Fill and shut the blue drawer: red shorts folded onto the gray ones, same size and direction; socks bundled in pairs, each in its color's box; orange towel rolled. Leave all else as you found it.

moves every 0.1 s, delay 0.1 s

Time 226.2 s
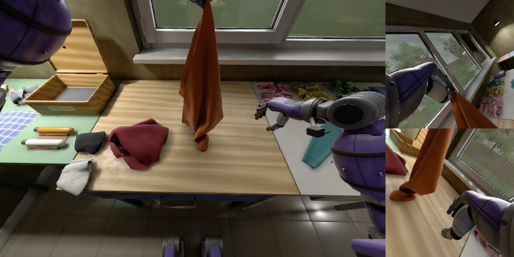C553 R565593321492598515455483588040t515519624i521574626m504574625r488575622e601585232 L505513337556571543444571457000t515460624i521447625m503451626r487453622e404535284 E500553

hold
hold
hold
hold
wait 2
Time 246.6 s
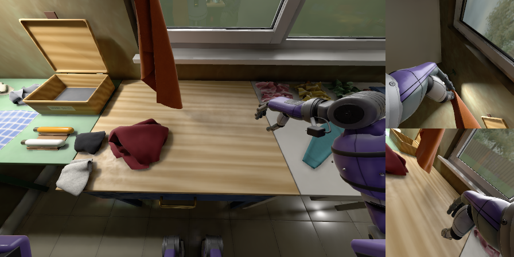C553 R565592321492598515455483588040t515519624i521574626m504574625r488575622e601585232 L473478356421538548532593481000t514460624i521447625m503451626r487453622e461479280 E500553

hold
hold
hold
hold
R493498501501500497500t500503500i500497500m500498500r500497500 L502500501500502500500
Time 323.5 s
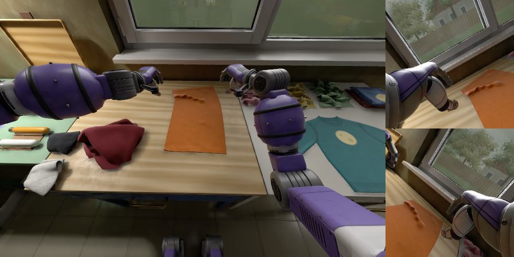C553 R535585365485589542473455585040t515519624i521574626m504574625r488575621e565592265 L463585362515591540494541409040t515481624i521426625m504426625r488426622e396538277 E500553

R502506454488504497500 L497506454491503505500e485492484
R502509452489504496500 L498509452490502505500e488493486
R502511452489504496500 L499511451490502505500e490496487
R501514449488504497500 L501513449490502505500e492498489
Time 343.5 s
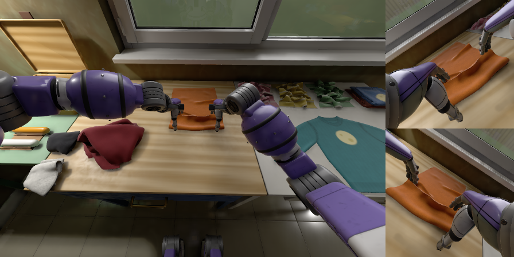C553 R525611341490599495495504600090t515494624i521599625m504599625r488600622e576588264 L483611342510599494483496402091t515506624i521400625m504400625r488400622e410538288 E500553

R500501506497500500500 L500501507497501501500
R500502508495499500500 L501502509495501501500
R501504508493499500500 L501504510493500501500
R501506508493499500500 L500505509493500501500
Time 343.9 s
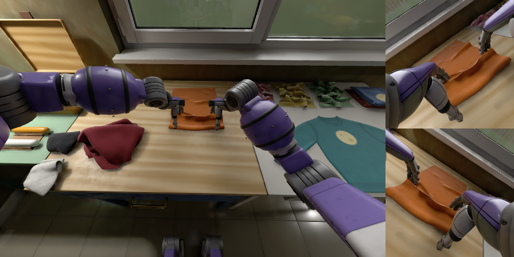C553 R525612343490599490494510599090t515494624i521599625m504599625r488600622e574587266 L483612345508599489482490402091t515506624i521400625m504400625r488400622e412537289 E500553

R500507507493500500500 L501506508494501501500
R500508505493500499500 L501507506493501501500
R500509503494499499500 L500509504493501501500
R500512502496499500500 L500512502
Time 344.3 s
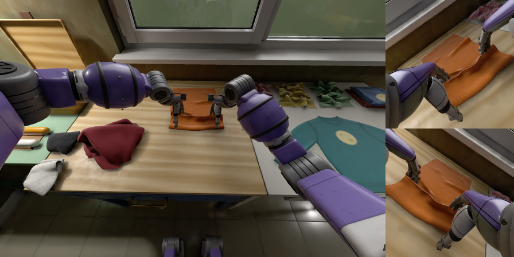C553 R525615345491597479494521598090t515494624i521599625m504599625r488600622e571585271 L483615348507597478482479404091t515506624i521400625m504400625r488400622e417538292 E500553

R500515501498500500500 L500515501498500500500e506505502
R500515500499500500500 L500514500
R500512500499500500500 L500511500
L500507500
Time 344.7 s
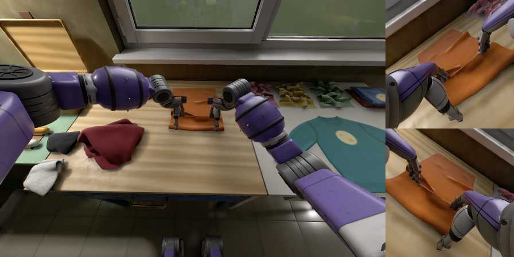C553 R525621346491597475493524597090t515494624i521599625m504599625r488600622e570585271 L483620348506597475481476405091t515506624i521400625m504400625r488400622e420540293 E500553

R499502500
hold
hold
R500500496 L499500496
R500500491 L499500492m500501501
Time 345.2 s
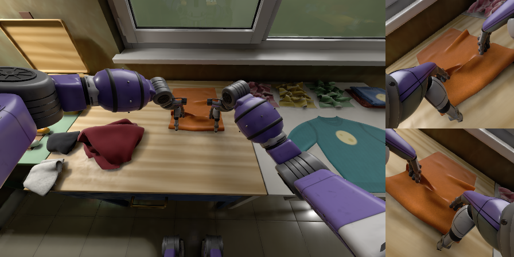C553 R525622346491596475494524597090t515494624i521599625m504599625r488600622e569585271 L483621348506597475481477405091t515506624i521400625m504400625r488400622e421541293 E500553

R500500487 L499500488
R499500485m499500501 L500500485
R499501484 L499500484
R499500484 L499501484
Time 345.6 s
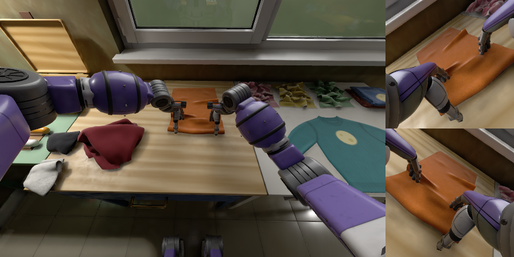C553 R524622340491597475494524597090t515494624i521599625m504600625r488600622e571587268 L483621343506597475481477405090t515506624i521400625m504401626r488400622e417541292 E500553

R499500483m500499500 L499501483
R500501484 L499501484499500500500
R500501487 L499500487e495495498
R499500490 L499500491m499500499e497496499
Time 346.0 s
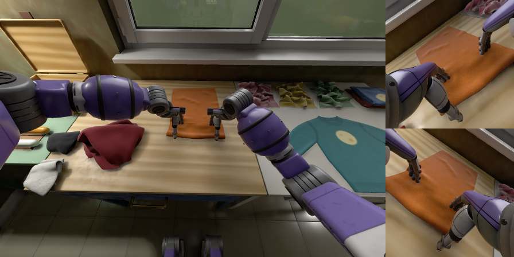C553 R524622333491597476494524597090t515494624i521599625m503600626r488600622e574590263 L482622336506597475481477405090t515506624i521400625m504401626r488400622e414541290 E500553

R499500495 L500501496
Rm501499500
Rm501498500
hold
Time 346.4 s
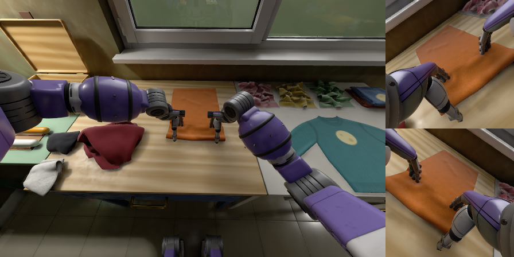C553 R524622331491596475494524597090t515494624i521599625m504600625r488600622e574590262 L482622334506597475481476405091t515506624i521400625m503401625r488400622e413540289 E500553

R500501500500500500500t500503500i500497500m500497500r500498500 Lt500496500i500503500m501504500r500502500
R500502500503500500500t500509500i500491500m500492500r500492500 L500502500503500500500t500491500i500509500m501509500r500508500
R500503500506501500500t500512500i500488500m500488500r500488500 L500503500506499499500t500488500i500512500m500513501r500512500
R500503500507501500500t500512500i500488500m500488500r499488500 L499504500507499499500t500488500i500512500m500513501r500512500
R500503501508501501500t500512500i500488500m500488500r499488500 L500504500508499499500t500488500i500512500m500512500r500512500
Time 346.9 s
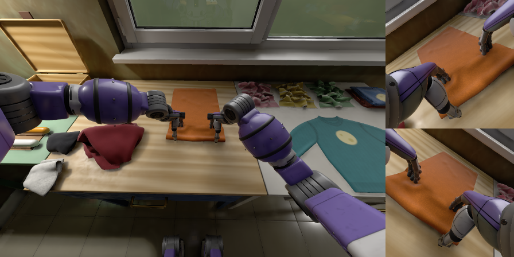C553 R524623331491597480494520598073t515503624i521590625m504592625r488592622e575591260 L482622334507598479482481404073t515497624i521409625m504409625r488408622e412541289 E500553

R501504501509501501500t500511500i500488500m500488500r500488500e508503489 L500504501508499499500t500488500i500512500m500512500r500512500
R501504501508501500500t500510500i500489500m500488500r500488500 L500503501508499498500t500489500i500511500m500511500r500512500
R500502502505500500500t500508500i500495500m500495500r500495500 L500502502505500499500t500492500i500505500m500505500r500505500
R500501503501500500500t500502500i500497500m500495500r500496500 L500501502t500498500i500503500m500503500r500504500
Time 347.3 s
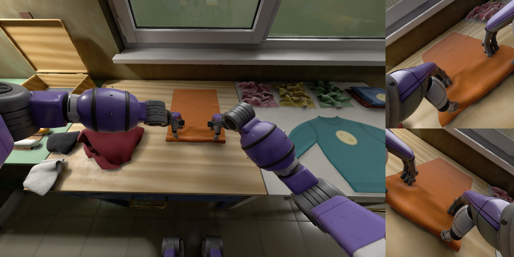C553 R524624332490599492495508600044t515517624i521575625m504577625r487576622e578593255 L482624335509599491483493402043t515483624i521425625m504425626r488424622e410544287 E500553

R500500503t500503500 L500500503499500500500t500502500r500503500
R500500504499500500500i500496499r500493500 L500500504t500497499i500504499m500503499r500508500
R500500504499500500500t500508498i500494499m500497499r500493500 L500500504499500500500t500491498i500506499m500504499
R500500503499500500500t500509498i500493499m500497499r500494500 L500500503499500500500t501489498i500507499
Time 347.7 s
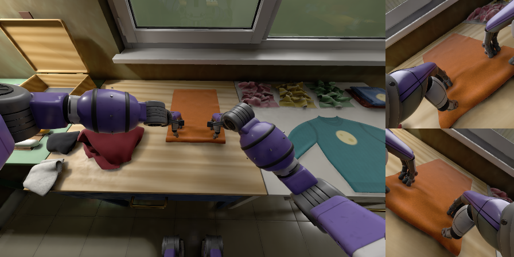C553 R524624333490599492495507600035t515521625i521571625m504572625r487571622e577593256 L482624336509599491483493402037t515480624i521428625m504429625r488429622e410544287 E500553

R500500503498500500500t500499500i500503500m500501500r500504500 L501500503498500500500m500503500r500503500
R500500504i500505501 L501500504498500501500t499506502i500495501m500497501r500494500
R500499504498499500500i500505501 L500500504498500501500t499508502
hold
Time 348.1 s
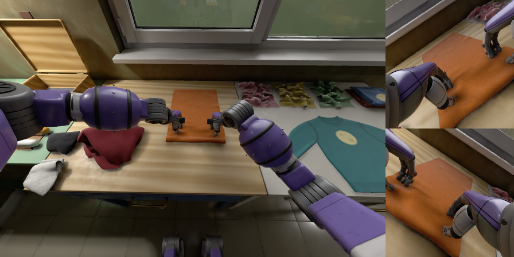C553 R524624335490599490495509599031t515524624i521570625m504571625r487571622e576592258 L483624338509599489483491402024t516472623i521433625m504432625r488433622e412544288 E500553

hold
R500500500 Lm500498500
R500499500 L500499500
R500497501502500500500 L500497501501500500500
R500495502503501500500 L500495502503500499500
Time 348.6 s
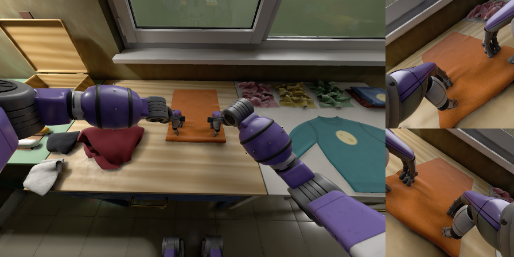C553 R524624335490599489495511599034t515522624i521572625m504571625r487572622e576591259 L483624338508599488483490402035t515478624i521428625m504428625r488427622e412543288 E500553

R500495504504501500500 L500495504504500499500
R500496508504501501500 L500496508504500499500m500501500
R500500512 L501499513
R501502515502500500500 L501502514501500500500
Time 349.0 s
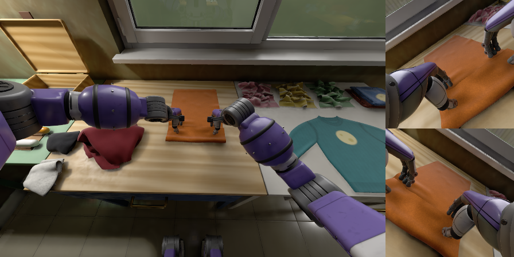C553 R524622338490599494496505600034t515522624i521572625m504572625r487572622e576592259 L483622340510599493483495402035t515478624i521428625m504428625r488427622e411543288 E500553

R501505512 L501505511502500500500
R501506507502500500500 L501507506
R500508502502500500500 L500508503502500499500
R500508500502500500500 L500507501
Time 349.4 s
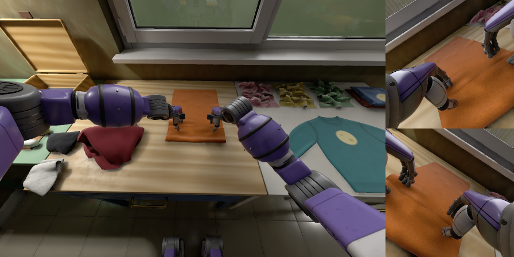C553 R525623342490599497496503600034t515522624i521572625m504572625r487572622e575591260 L483624345510599495483497402035t515478624i521428625m504428625r488427622e413545289 E500553

L500505500501499500500
hold
R500501500t500499500
hold
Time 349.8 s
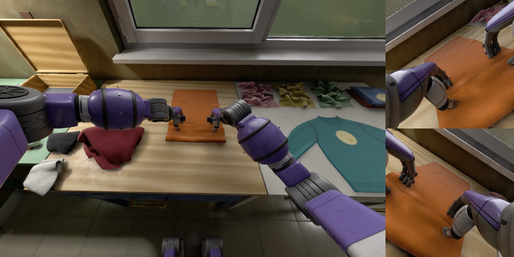C553 R525625343490599498496501600034t515522624i521572625m504572625r487572622e575592259 L483625345510599497483499401035t515479624i521428625m504428625r488427622e414547288 E500553

hold
R500501498t500498501i500502500m500502500r500502500 L499501497t501501500i500499500m500498501r500499500
R500501496t500491501i500507500m500507500r500507500 L499501495t501507500i500493500m500492501r500494500
R500500494t500484500i500512500m500512500r500512500 L500501494t501515500i500488500m500485500r500488500
R500500494t500476499i500516500m500517500r500514500 L500501494t500522499i500484500m500479499r500486500
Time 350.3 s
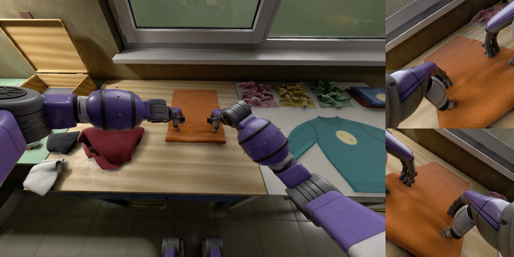C553 R524625342490599498496501600043t515519625i521576625m504576625r487577622e575592259 L483625344510599497483499401042t516481624i521424626m504424626r488423622e413547288 E500553

R500501494t500472497i500517500m500517500r500516500 L500501494t500527498i500483500m500474498r500484500
R499501495t500471495i500517500m500519500r500515499 L499501494t500529496i500483500m500472497r500485499
R499501495t501474492i500512499m500521499r500517499 L499501495t500527492i500488499m500471495r500482500e498498499
R500500494t501486495i500507499m500518499 L500501495t500518493i500493499m500479495r500488500e499498500
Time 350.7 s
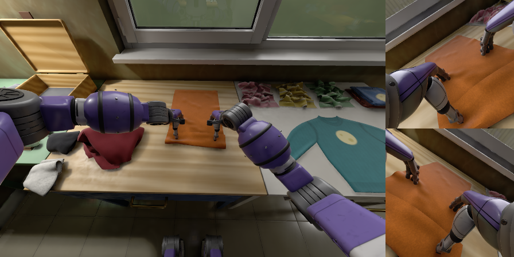C553 R524626339490599498496501600096t515484621i521600626m504599625r487597622e576593257 L483626342510599497483499401096t516514622i521400626m504393624r488402622e412547287 E500553

R500500494t500504502i500505499m500512499r500506500 L500500495t500502499i500495499m500489497
R500500495t499511505 L499500495t501491505m500498500
R499500495501500500500t499510504 L500499495501500500500t500488506m500503502
R499500495m500495501 L500500494m500511504
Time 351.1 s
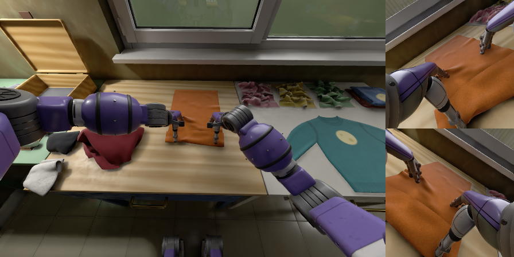C553 R524626337490599499496501600096t515484622i521604625m504614624r487607621e577593255 L482626339510599497483499401096t516518621i521395625m504379621r488393622e411547287 E500553

R500500494t500503501m500493501 L500500494t499496501m500513504
R500500494m500493501 L500501494m500510503
R500500495 L500501495m500505501
R500501495 L499500495
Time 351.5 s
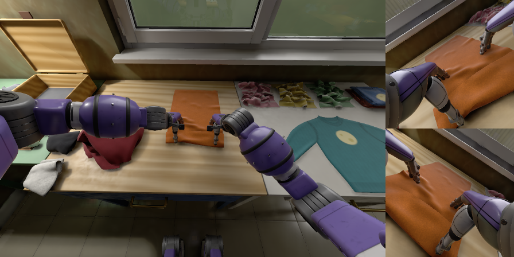C553 R524625334490599499496500600096t515488623i521604625m504607625r487606622e577594253 L482626337510599498483500401096t515512623i521395625m504391625r488393622e409548286 E500553

R500501496 L499500496m500503500
L500501498
L500501499m500502501
hold
Rt500499500
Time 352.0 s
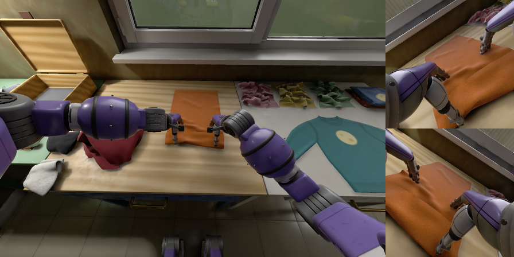C553 R524626333490599499496500600096t515488623i521604625m504607625r487606622e578594252 L482626336510599498483500401096t515512623i521395625m504394625r488393622e409548285 E500553

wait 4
Rm499499500 L501501500
hold
hold
Rt500501500m500499500 L500501499m500501500
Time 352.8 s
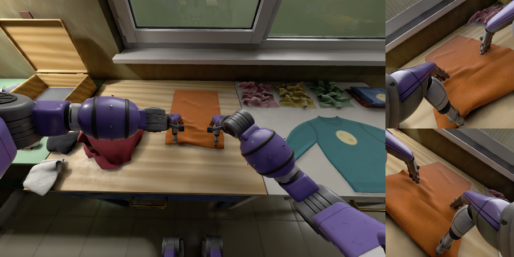C553 R524626333490599499496500600096t515487623i521604625m503607625r487606622e578594252 L482626336510599498483500401096t515512623i521395625m504394625r488393622e409548285 E500553

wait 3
Rm500499500
hold
Rt501500500
hold
Rt501501500m501499500
Lm500502500
Rt500502500
hold
Rt499500500 Lm501502501
Rt499499500
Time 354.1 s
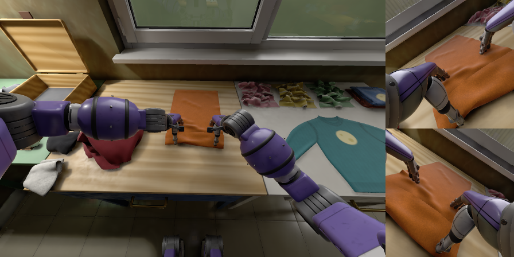C553 R524626333490599499496500600096t515489623i521604625m505606625r487606622e578594252 L482626335510599498483500401096t515512623i521395625m504394625r488393622e409548285 E500553

hold
Rt500499500m499500500
hold
hold
Rm500500501
Lm500502500
R500500500
hold
Lm499501501
hold
hold
hold
Rm500500499 Lm500501500
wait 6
Lm500501500
Lm499500500
Lm500500501
Lm500500501
hold
Lm500500499
hold
hold
hold
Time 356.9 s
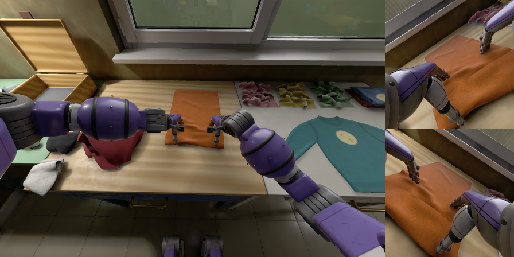C553 R524626333490599499496500600096t515488623i521604625m504606625r487606622e578594252 L482626335510599498483500401096t515512623i521395625m504394625r488393622e409548285 E500553

hold
Lm499500501
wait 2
Lm500501500
R500499500 L500500501499500500500
R500493502497500500500 L500493503497500500500
R500487504495500500500 L501488504495501501500
R500490504496500500500 L501490503496501501500
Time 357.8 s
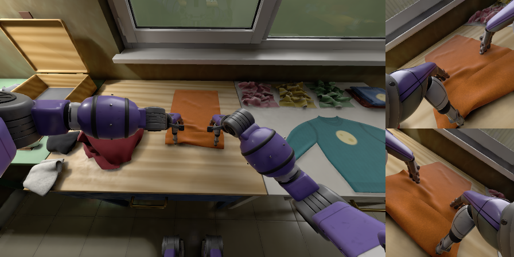C553 R524624333490599498496502600096t515488623i521604625m504606625r487606622e577594253 L482624336510599496483498401096t515512623i521395625m504394625r488393622e409547286 E500553

L500496501498500500500m500499500
R500499500
hold
hold
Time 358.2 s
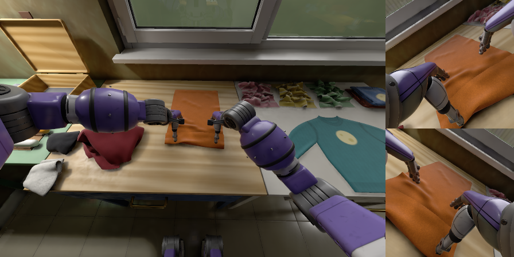C553 R524622334490599494496506600096t515488623i521604625m504606625r487606622e577593256 L483622336510599492483494402096t515512623i521395625m504394625r488393622e409544287 E500553

hold
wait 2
Rt500510502i500497501m500496501r500496500 Lt500491502i500504501m500504500r500504500
R500501501t500515502i500491501m500490501r500491500 L500501501t500485502i500509501m500509500r500509500
R500500501499500500500t500516501i500489500m500488500r500488500 L500501501499500500500t500484501i500510500m500512500r500511500
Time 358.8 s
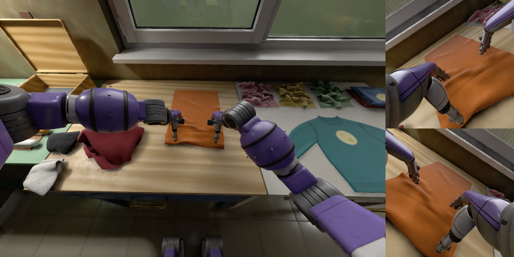C553 R524622334490599494496505600094t515493624i521602626m504604625r487604622e577593256 L483622336510599493483494402094t515507624i521400626m504396625r488396622e409544287 E500553

R500500501t500512500i500493499m500489500r500488500 L500500501t500488500i500508499m500512500r500511500
Rt500511500i500496498m500489500r500488500 Lt500489500i500508499m500512500r500511500
R500500501t500513500i500494499m500488500r500488500 L500500501t500487500i500511500m500512500r500511500
R500500501499500500500t500514500i500489500m500488500r500488500 L500500501499500500500t500486500i500512500m500512500r500511500
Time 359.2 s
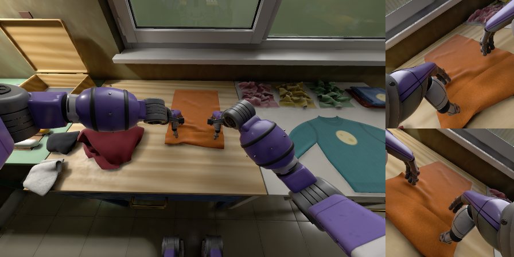C553 R524622334490599493496506600064t515511625i521591625m504588626r487587622e577592257 L483622337510599492483493402062t515490625i521412625m504412625r488411622e410544287 E500553

R500500501t500511500i500488500m500488500r500488500 L500500501t500489500i500512500m500512500r500512500e503495503
R500500501499499500500t500509500i500488500m500488500r500488500 L500500501499500501500t500491500i500512500m500512500r500512500e503495503
R500500501499499500500t500502500i500488500m500489500r500490500 L501500501t500498500i500511500m500511500r500512500
R500500501498500500500t500502500i500490500m500494500r500495500 L501500501498501500500t500497500i500505500m500505500r500505500
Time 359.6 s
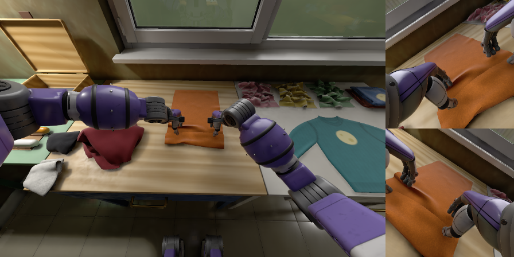C553 R524622335490599492495508600034t515525625i521575625m504572626r487572622e576592257 L482622337509599490483492402033t515476625i521428626m504428625r488426622e410543288 E500553

R500500502t500502500i500495500m500496500r500497500 L500500501498501500500t500500499m500501500r500506500
R501500502498500500500t500503499m500498499 L500500501498500500500t500494498i500503499m500501499r500506500
Rt500508498i500497499m500497499 L500500501t500499500i500502500m500502500r500502500
R500500501498500500500t500501500i500499500m500500499 L500500502498500500500t500498500i500502500m500501500r500503500
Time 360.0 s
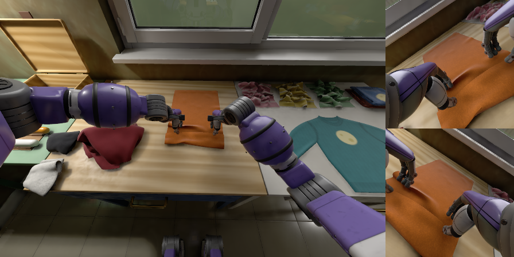C553 R524622335490599489495511599025t515527624i521568625m504567625r487567622e576592259 L483622337509599487482489402025t515472623i521433625m504432625r488435622e411542288 E500553

R499500501498500499500m500501500 L500500502498500501500t500495499i500503499m500502499
R500500502497499499500t500497501 L500500501497500501500t500501500i500499500m500501500r500498500
R500500501497499500500 L500500501497501500500i500499501
R500499500497500500500 L500500500498501500500i500498501
